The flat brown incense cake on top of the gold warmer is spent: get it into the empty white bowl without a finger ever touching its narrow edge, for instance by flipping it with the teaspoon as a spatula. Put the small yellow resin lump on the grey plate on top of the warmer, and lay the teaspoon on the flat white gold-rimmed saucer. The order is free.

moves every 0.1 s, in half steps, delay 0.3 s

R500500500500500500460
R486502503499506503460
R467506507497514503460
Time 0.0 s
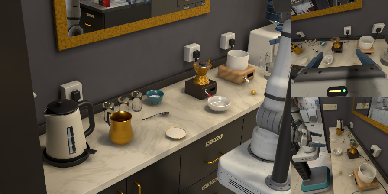C526 R650640683423542549558511581110e636584591

R440512510496524506500
R420516513494532508460
R406520516493534511460
R398520517490534514460
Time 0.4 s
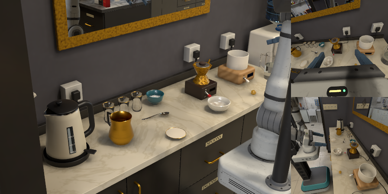C526 R644642685427541555564514576092e632583587

R393522516488532515500
R390524513486528515500
R390528507484526516500
R391532504483524517500
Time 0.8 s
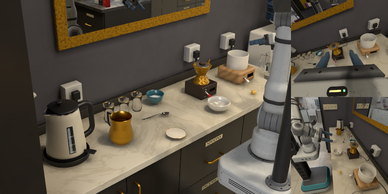C526 R624646688438539568578525557056e623583573

R393536497478522516500
R393538491476520515500
R395542486473520514500
R396546481472520512500
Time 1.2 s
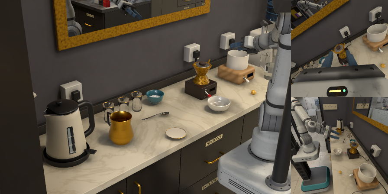C526 R602652688445541573583540539043e625584564

R398550476471520508500
R400552474468520507500
R405552470470522504500
R410554468468522500500
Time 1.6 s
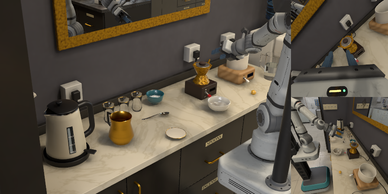C526 R581662684452551571583552518043e631584566

R416554466471524497500
R420554464473524495500
R422552466474526492500
R428552464473526490500
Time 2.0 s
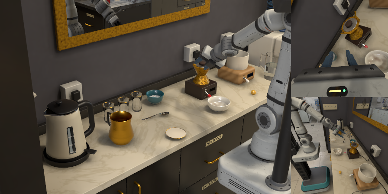C526 R563672678463566566584554492043e630583576

R432550464475528490500
R435546465476528487500
R438544467480528486500
R438544469482530485500
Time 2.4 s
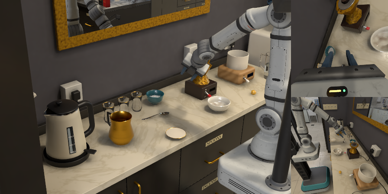C526 R548683670480579558583545467043e619583588

R442542467483532487500
R442540467483532487500
R445538468485532486500
R445538468487532486500
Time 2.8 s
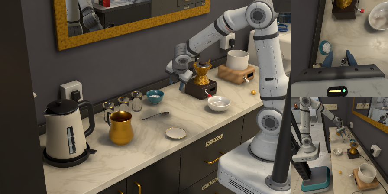C526 R535692663500587549577531445043e601587596

R446538468488534485500
R447536470488534485500
R450538473488532485500
R454540478487532488500
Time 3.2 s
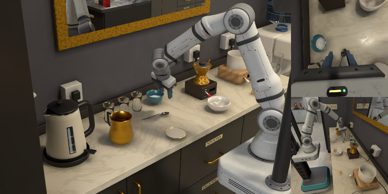C526 R524700656519591538565517426043e583595602

R462540482489530487500
R470538487490526489500
R480528492493518492500
R492512496
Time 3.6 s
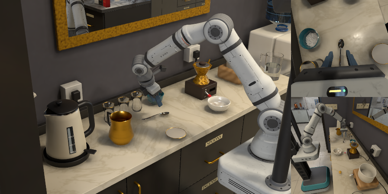C526 R515707651536590524547505412043e567607607

hold
hold
R500502500500500500500
R503516501
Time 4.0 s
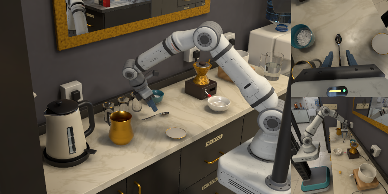C526 R512711650541589518540500408043e562612609

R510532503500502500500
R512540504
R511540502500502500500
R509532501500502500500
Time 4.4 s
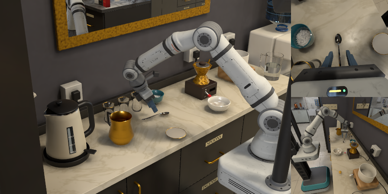C526 R513714650541589518540500408043e561613609

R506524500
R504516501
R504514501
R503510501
